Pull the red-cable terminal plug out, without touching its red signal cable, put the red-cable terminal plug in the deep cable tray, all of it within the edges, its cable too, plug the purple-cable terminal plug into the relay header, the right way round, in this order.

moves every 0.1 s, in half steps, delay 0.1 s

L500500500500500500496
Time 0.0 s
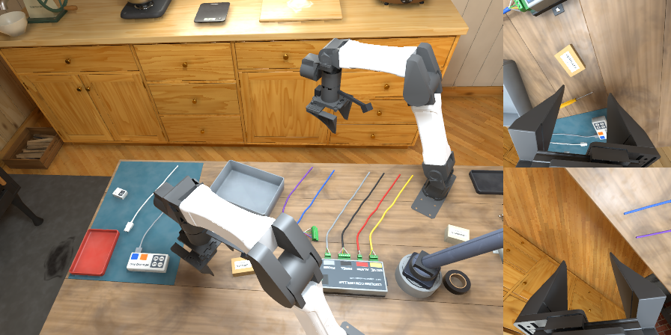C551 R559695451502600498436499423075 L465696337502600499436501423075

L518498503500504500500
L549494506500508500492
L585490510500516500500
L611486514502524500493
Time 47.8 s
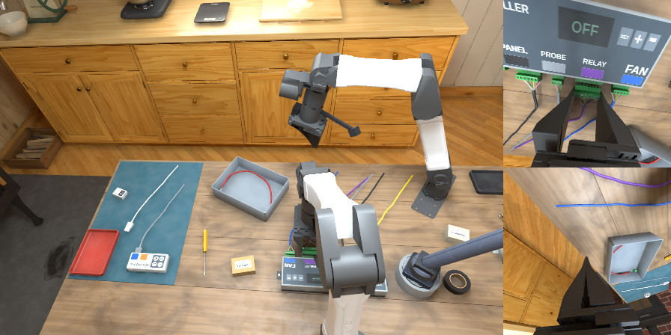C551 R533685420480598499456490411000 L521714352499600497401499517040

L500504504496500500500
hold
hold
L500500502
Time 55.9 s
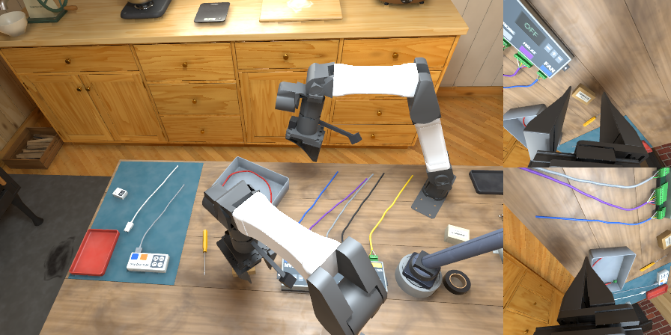C551 R530687400484596477474473407000 L484690323501600499420500440053

R478532371465464491500 L435484457500462498500
R481542381467466488500 L445486464500470498500
R484548389469470486500 L458488475502478498500
R488550397471472484500 L471490482502484498500
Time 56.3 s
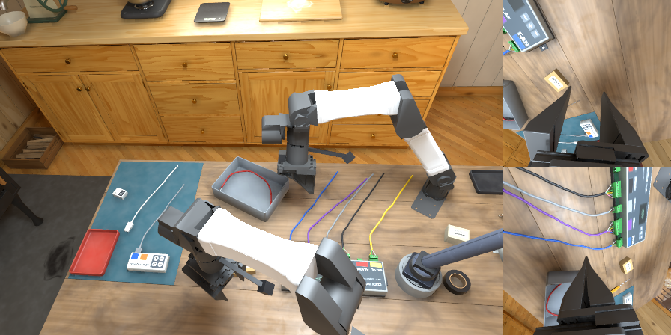C551 R525693377496589454493454411000 L472687315501600499436500423053

R495550406477476486500 L481494491
R500550416481482487500
R507552433489490489500 L496498500
R508556447493496490500
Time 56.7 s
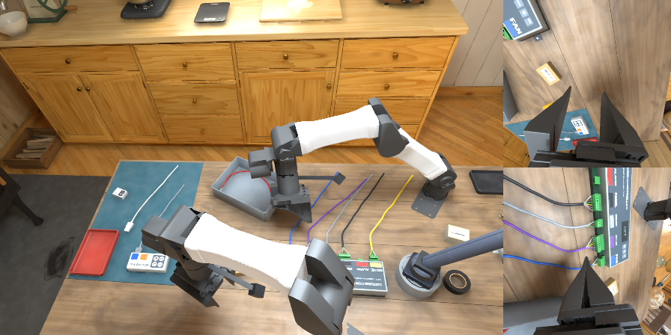C551 R524701361510582443500443418000 L470686313502600499439500421053

R507550461
R508542471
R507528481
hold
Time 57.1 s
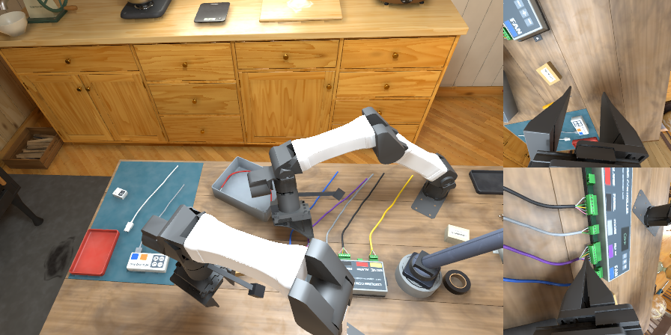C551 R525708355511581442500442419000 L470686313502600499439500420053

hold
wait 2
R499510490504496500500
R495510486508494505500
R493514484513492509500
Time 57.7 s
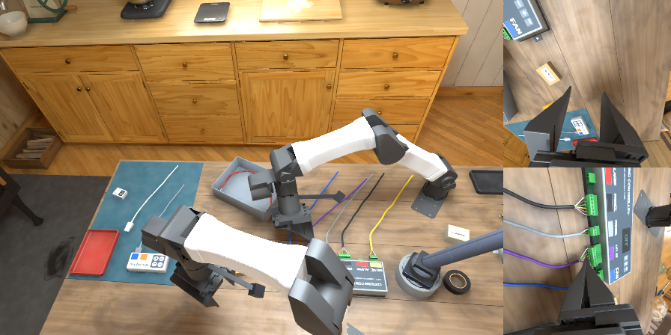C551 R525708354512581443501443418000 L470686313502600499439500420053

R495520488515492509500
R495518492513494509500
R496516494511494507500
R498512496508496505500
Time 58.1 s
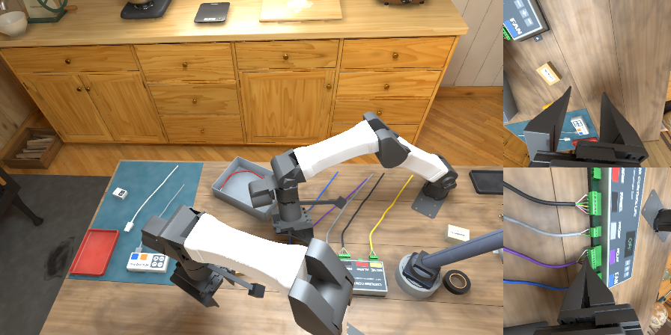C551 R524710352509586450508449414000 L470686313502600499439500420053

hold
hold
hold
hold
R502508496504498502500
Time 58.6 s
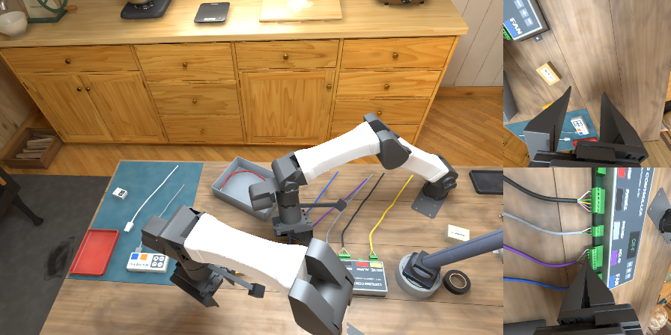C551 R524711352509587452509452413000 L470686313502600499439500420053

R504512496508496503500
R504512496512494505500
R502510498512496505500
R500506498
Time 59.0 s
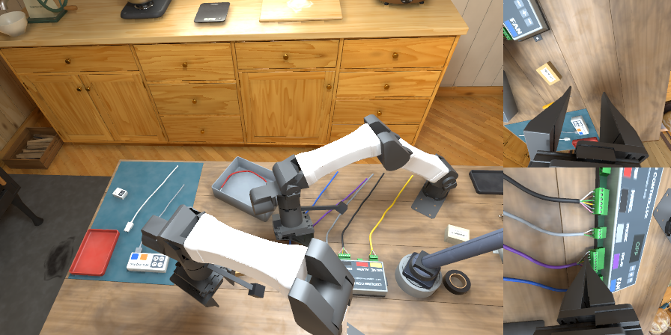C551 R524713351508590458512457411000 L470686313502600499439500420053

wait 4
R500496498
R500494498
hold
hold
R498494498
hold
hold
R498490494498500504500
R495484490494500504500
R497482488492500503500
R499482488
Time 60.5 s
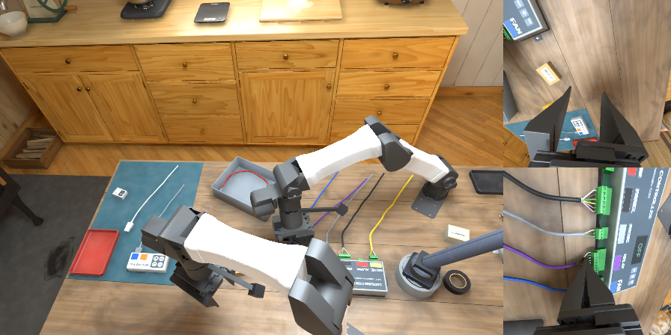C551 R524713351508590457512457411000 L470686313502600499439500420053

R497482490
R495482492496500504500
hold
hold
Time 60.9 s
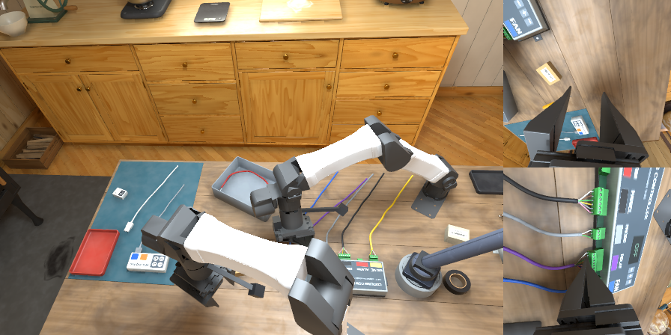C551 R524713351508590456512456411000 L470686313502600499439500420053

hold
R496480494492502503500
R494476496490502503500
R495476492
R495478490
R495478480490500505500
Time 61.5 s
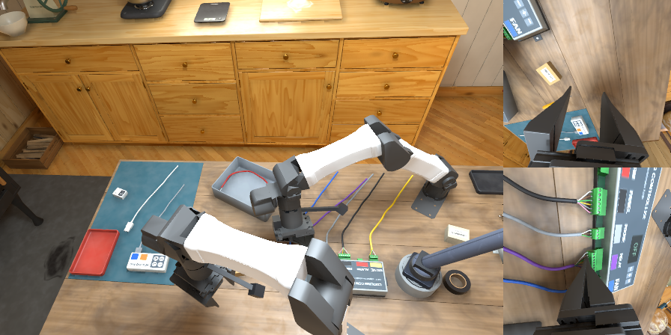C551 R524712351508589455512454412000 L470686313502600499439500420053

R494478470486498505500
R493474458482498505500
R494470442477496508500
R494466422469494508500
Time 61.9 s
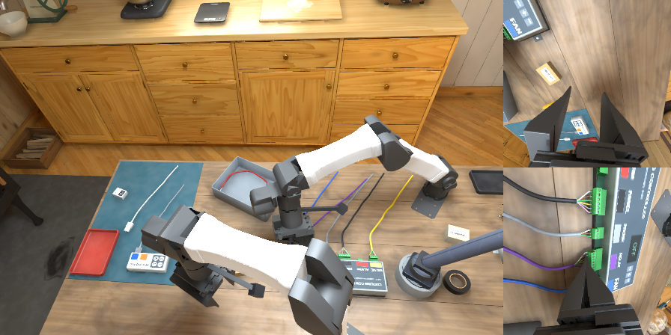C551 R524712350508589455512454412000 L470686313502600499439500420053

R493464400463492509500
R495460378455488511500
R498458362449486512500
R500460360447486512500
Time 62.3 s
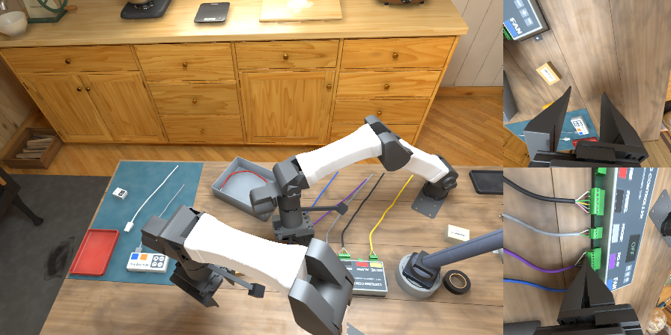C551 R524711349508588453512453413000 L470686313502600499439500420053

R500460362
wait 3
R503472357448484508500
R505480351
R506482343446482506500
R511478325438480507500
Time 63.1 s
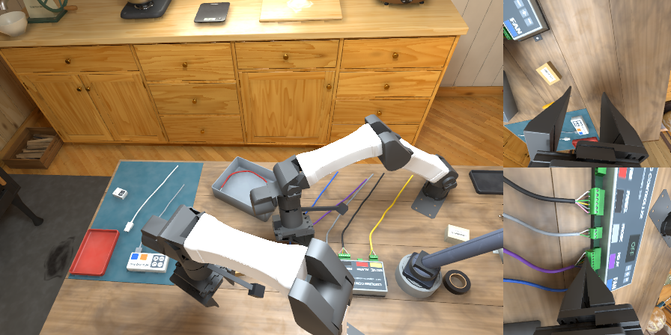C551 R524712349508588453512453413000 L470686313502600499439500420053

R527464267418470506500
R550448203392458504500
R582428153369444498500
R613410112349430493500
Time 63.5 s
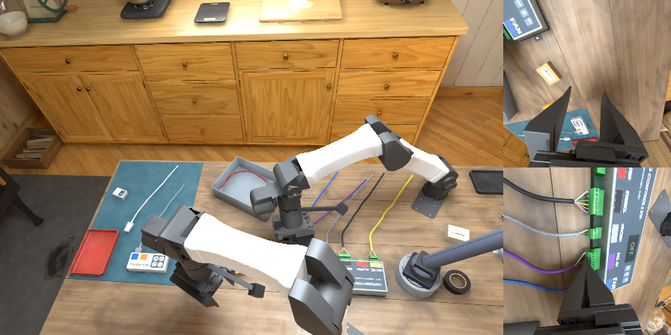C551 R524711346507587452513451414000 L470686313502600499439500420053

R500500502500500500500 L500500500500500500500
hold
R500500500500500500500
hold
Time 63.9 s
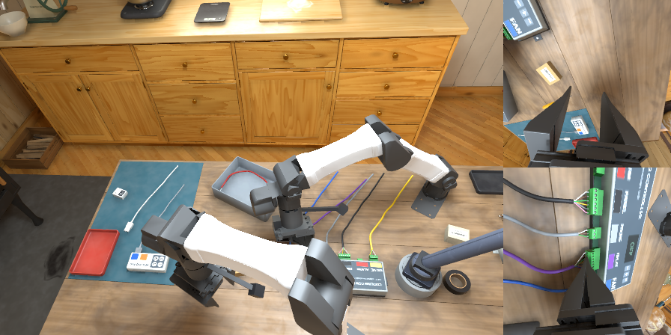C551 R524712348508588454513453413000 L470686313501600499439500421053

hold
R480488467479504508500
R473472488479498514500 L500500500
R472456506479490520510
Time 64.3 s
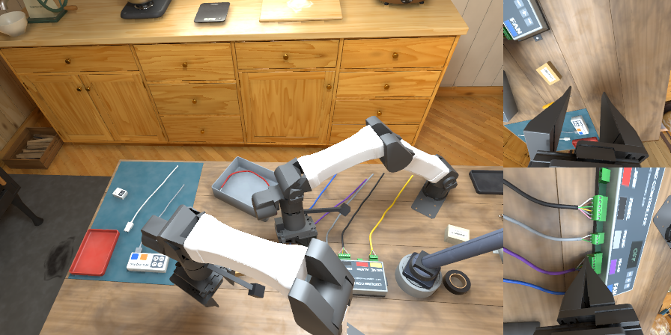C551 R525712351509590457514456412000 L470686313502600499439500420053

R481454511480474530507
R487456513483462535508
R494464506485452539500
R498472500485448541511
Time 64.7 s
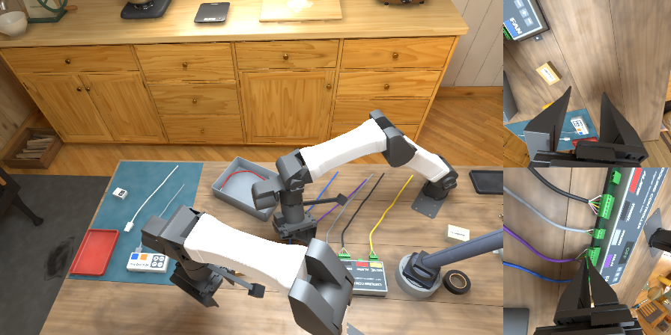C551 R524707352505587450541453422004 L470686313502600499439500421053

R498480502487448541500
R498486502489446543517
R498486502489446543500
R500486498489446543525
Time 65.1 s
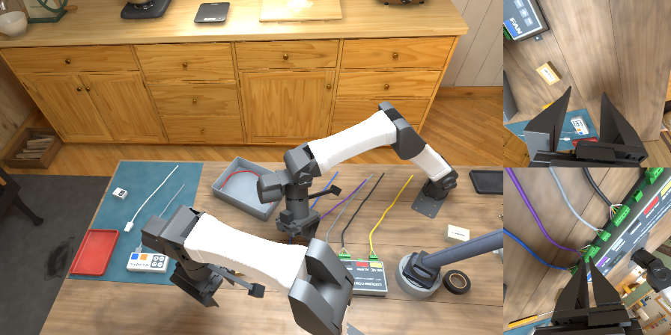C551 R523706354501584446575463445021 L470686313502600499439500420053

R500488494489446545500
R499492490491448545515
R499498486493452543500
R499502484493456539507
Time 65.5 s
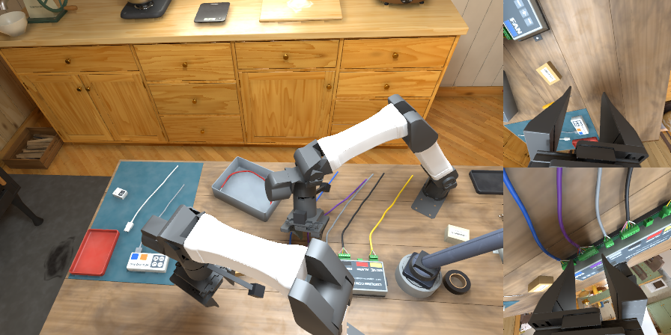C551 R523707353498582442595484474048 L470686313502600499439500420053

R499502486494464531500
R501498488496474524500
R501494490497484516500
R501490492
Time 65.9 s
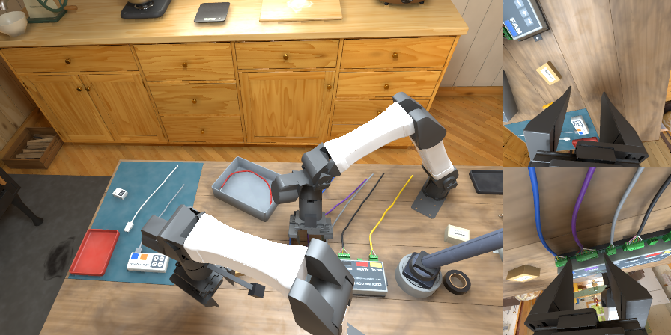C551 R523709352496580441600498491055 L470686313502600499439500421053

hold
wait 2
R499508490500498504500
R497526486502500504500
R497532486504500504500
